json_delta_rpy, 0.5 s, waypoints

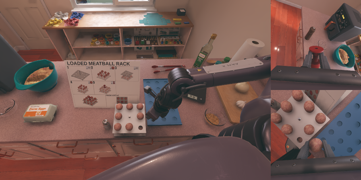R 341 -212 131, 24 13 -96, 46 -89 0, 38. L 481 505 346, 61 42 -67, 77 -51 38, 21. Base. Head -23 53. Camera 122 -29 694, 55 -24 -80, -40 -92 0

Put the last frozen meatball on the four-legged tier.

{"right": {"position": {"x": -23.2, "y": 67.0, "z": -2.6}, "rotation": {"roll": 0.4, "pitch": -1.2, "yaw": 4.9}, "grip": 0.31}, "left": {"position": {"x": 0.7, "y": 1.5, "z": -0.6}, "grip": 0.08}}
